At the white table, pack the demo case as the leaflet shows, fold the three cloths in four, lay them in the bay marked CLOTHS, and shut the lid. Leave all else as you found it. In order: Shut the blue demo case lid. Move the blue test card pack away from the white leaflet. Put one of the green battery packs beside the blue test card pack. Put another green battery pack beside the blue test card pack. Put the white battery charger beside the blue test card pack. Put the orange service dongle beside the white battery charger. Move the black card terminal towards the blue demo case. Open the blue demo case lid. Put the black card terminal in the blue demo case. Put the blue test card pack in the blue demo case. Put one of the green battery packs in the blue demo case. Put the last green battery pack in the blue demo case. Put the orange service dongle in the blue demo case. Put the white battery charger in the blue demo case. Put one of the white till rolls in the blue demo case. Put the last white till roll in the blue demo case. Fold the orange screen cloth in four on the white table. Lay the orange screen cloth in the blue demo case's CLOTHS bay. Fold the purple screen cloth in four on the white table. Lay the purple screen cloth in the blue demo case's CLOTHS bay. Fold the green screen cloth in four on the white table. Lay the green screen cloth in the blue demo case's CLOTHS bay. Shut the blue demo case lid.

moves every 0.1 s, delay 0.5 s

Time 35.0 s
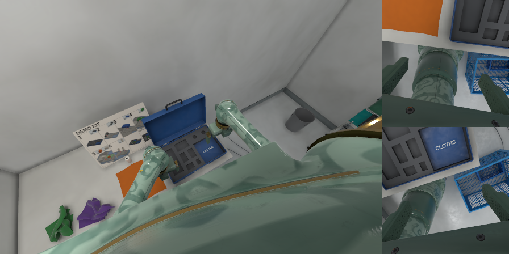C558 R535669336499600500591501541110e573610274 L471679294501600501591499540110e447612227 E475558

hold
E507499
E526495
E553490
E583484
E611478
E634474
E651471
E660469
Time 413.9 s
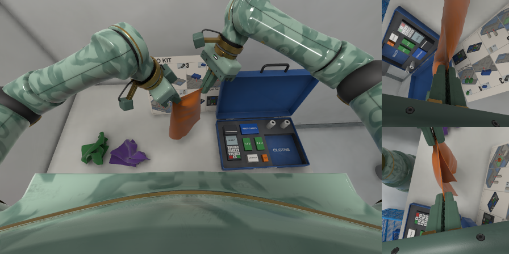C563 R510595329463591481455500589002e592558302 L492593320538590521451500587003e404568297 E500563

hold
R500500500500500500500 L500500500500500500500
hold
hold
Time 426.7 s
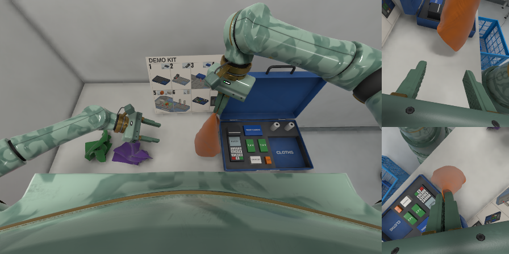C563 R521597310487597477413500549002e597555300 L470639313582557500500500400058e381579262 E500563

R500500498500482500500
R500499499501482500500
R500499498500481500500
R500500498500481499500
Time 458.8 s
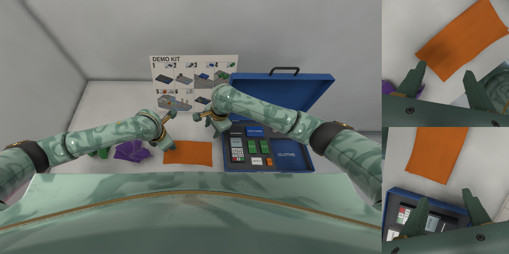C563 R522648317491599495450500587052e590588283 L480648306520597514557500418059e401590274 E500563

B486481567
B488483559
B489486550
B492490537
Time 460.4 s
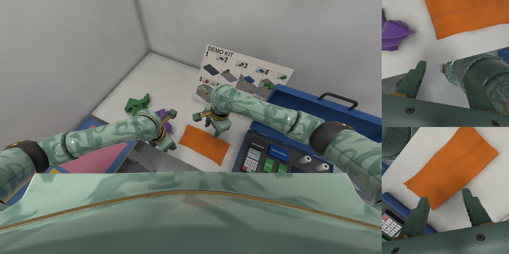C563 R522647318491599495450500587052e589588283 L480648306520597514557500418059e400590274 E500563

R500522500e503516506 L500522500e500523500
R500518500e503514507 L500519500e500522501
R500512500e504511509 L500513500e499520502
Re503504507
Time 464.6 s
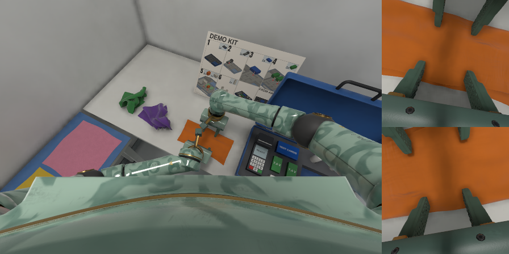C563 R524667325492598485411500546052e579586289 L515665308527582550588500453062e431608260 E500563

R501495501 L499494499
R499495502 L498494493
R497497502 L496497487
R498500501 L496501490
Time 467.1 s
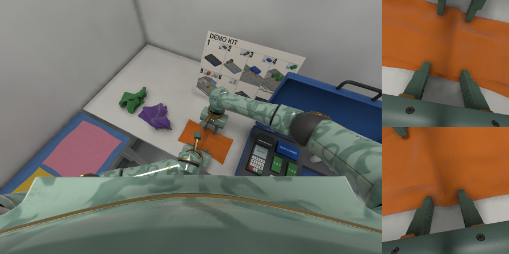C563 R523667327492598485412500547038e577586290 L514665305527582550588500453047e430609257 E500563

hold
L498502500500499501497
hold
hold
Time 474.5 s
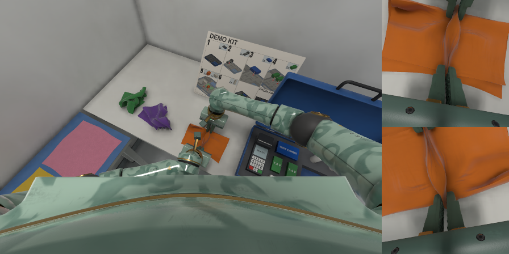C563 R523667327491598485412499547007e578586289 L514665305527582551588500453005e430608257 E500563

R501488500 L500489500
R500488500 L500488499
R500489500 L499488499
R500489501 L499489499
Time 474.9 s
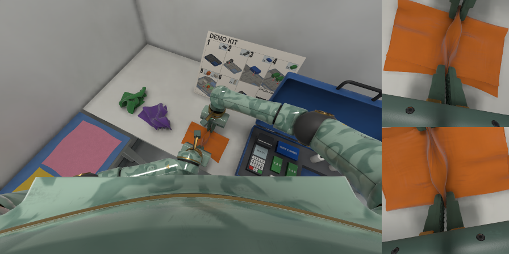C563 R524663327491598485412500547006e580585290 L513662305527582551588500453005e429608257 E500563

R500490501 L500490499
R501492501 L500492499
R501495500 L500495499
Le499499503
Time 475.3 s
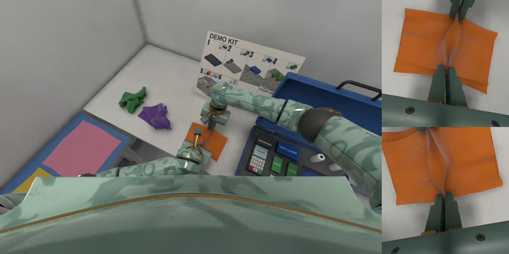C563 R524658327491598485412500547003e582583291 L513656305527582551588500453005e429608257 E500563

R500499501
hold
hold
hold
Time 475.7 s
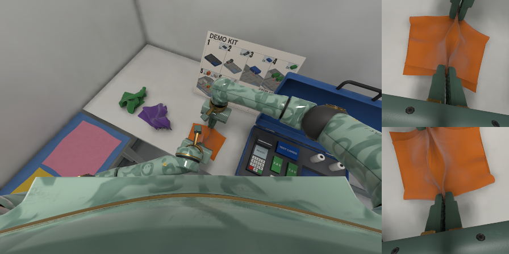C563 R524654327491598484412500547003e583581292 L513652305527582551588500453005e429609256 E500563

R500500500
Le496495515
Le493489529
L499500500e493485534
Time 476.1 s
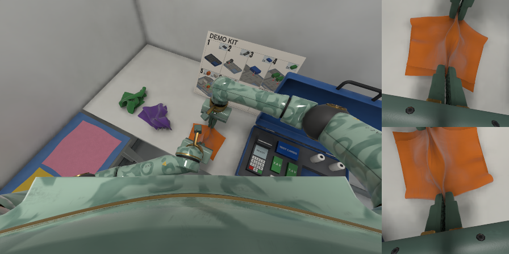C563 R524653327491598484412500547003e583581292 L513651305527582551588500453005e428608257 E500563

L500499500499500500500e496483534
Le498481534
Le500481532
R500497500 L499497500e501486523
R501493501 L500493500498500501500e501493511
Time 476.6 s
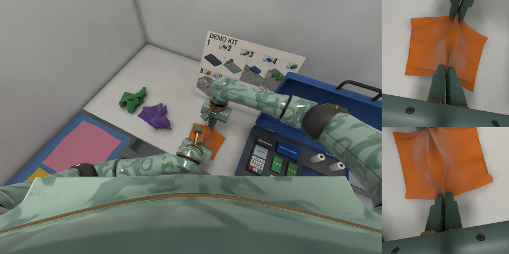C563 R524653327491598484412500547003e583581292 L513651305527582551588500453005e427606263 E500563

R501487501 L500487500497500501500e501496505
R501481501 L501481501497500502500e502497505
R501477502 L501478502496500502500e504496506
R501475502 L502475502496500502500e505496507
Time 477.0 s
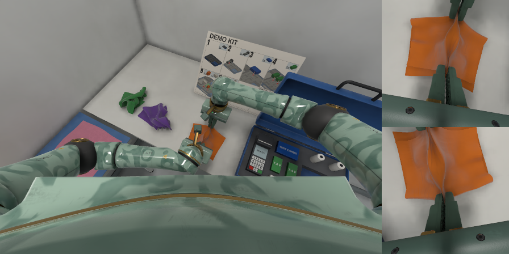C563 R524653327491598484412500547003e583581292 L513652305527582551588500453005e426598278 E500563

R501474502 L502475502496500503500e507495507
R501475502 L501476502495500503500e508495507
R501475502 L501475502495500503500e508495508
R502475502 L501475503494499503500e510494509
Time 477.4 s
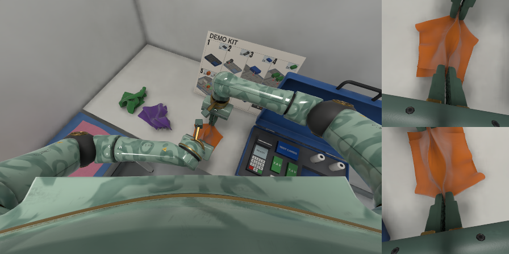C563 R524648327491598485412500547003e585579293 L513646305526584548588500453005e427595282 E500563

R502475502 L502476503494499503500e511493510
R502474502 L502476502494500504500
R501476501 L501477502494500504500
R501478501 L501478502494500503500e509483517
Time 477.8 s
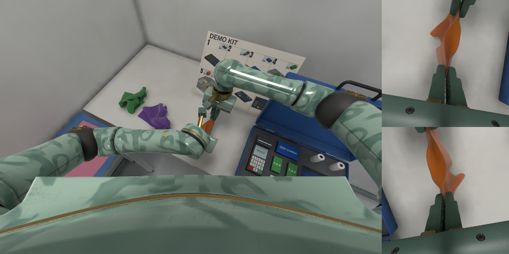C563 R524636328491598485412500547003e588573295 L514634306522588541588500453005e429593285 E500563

R501483501 L501483502495500502500e506483516
R500488501 L500489502
R500494500 L500494500499500501500
R500498500
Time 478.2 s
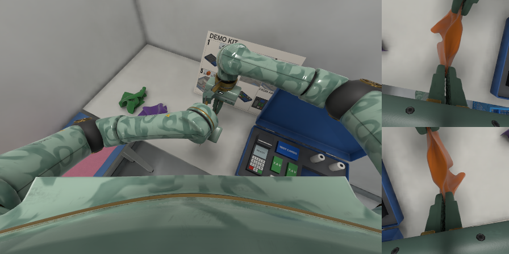C563 R525625329492598485412500547003e590567298 L515623307518593533588500453005e434590290 E500563

hold
L500500500
hold
hold
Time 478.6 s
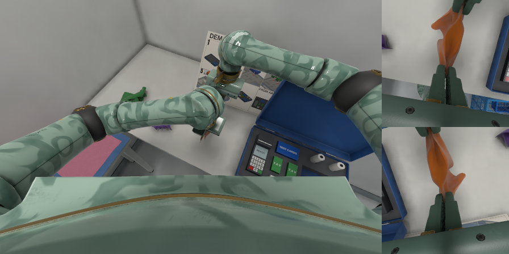C563 R525618330492598484412500547003e591563299 L515617308515595528588500453005e436584295 E500563

hold
hold
hold
hold
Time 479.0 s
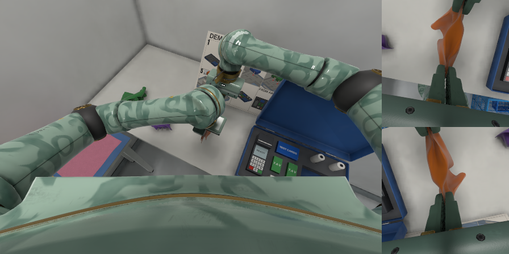C563 R525618330492598484412500547003e591562299 L515617308515595527588500453005e437584296 E500563

hold
hold
hold
hold
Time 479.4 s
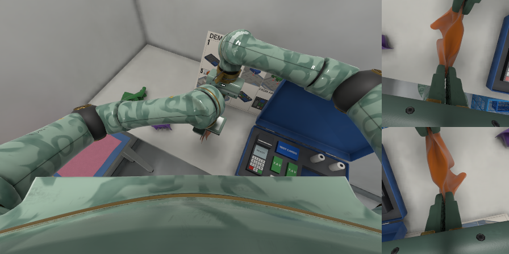C563 R525618330492598484412500547003e591562299 L515617308515595527588500453005e437584296 E500563

hold
hold
hold
hold
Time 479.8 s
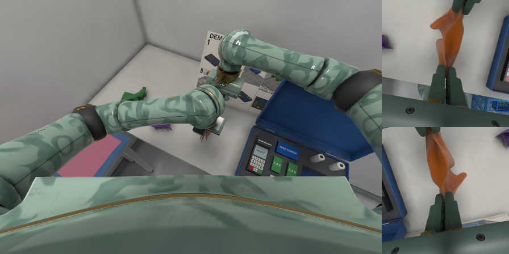C563 R525618330492598484412500547003e591562299 L515617308515595527588500453005e437584296 E500563

B500500499
B500500493
B501500485
B501499477
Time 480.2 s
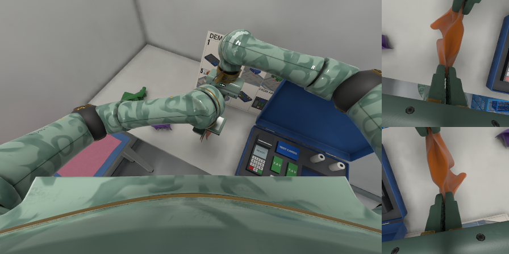C563 R525618330492598484412500547003e591562299 L515617308515595527588500453005e437584296 E500563

B501499469
B502499462
B502499455
B502499448
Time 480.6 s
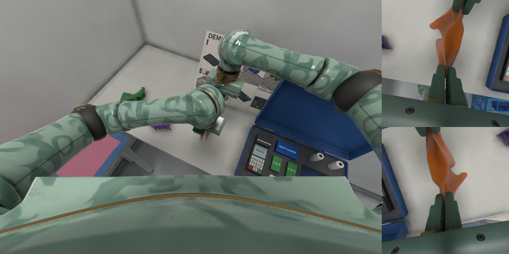C563 R525618330492598484412500547003e591562300 L515617308515595527588500453005e437584295 E500563

B503498442
B503498437
B503498432
B503498427
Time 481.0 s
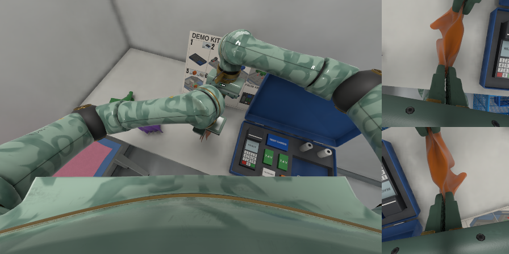C563 R525618330492598484412500547003e590562301 L515617308515595527588500453005e436584294 E500563

B503498425
B504498421
B504498421
B504498419
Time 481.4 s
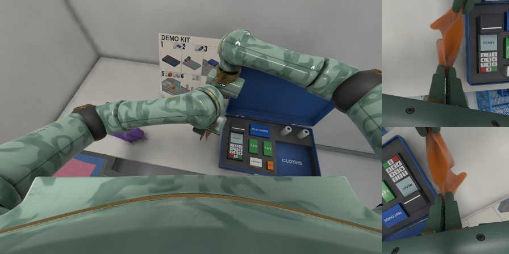C563 R525618330492598484412500547003e589562302 L515617308514595527588500453005e435584293 E500563

B503498419
B503497420
B504497422
B504498424
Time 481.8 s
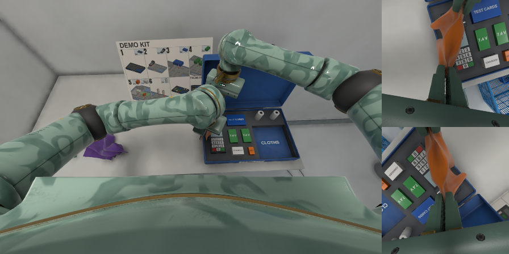C563 R525618330492598484412500547003e589562302 L515617308514595528588500453004e435584293 E500563

B503498428
B503498433
B503498436
B502499441
